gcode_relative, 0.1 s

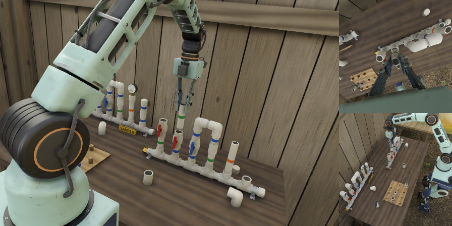R 585 -32 272, -1 -2 -100, -12 -99 2, 25. Base. Camera -177 -302 564, 85 36 -37, 43 -89 12

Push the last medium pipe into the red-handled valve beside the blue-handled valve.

G91 G1 X-0.1 Y-0.3 Z-6.4 A0.6 B-0.2 C0.0 S13.9
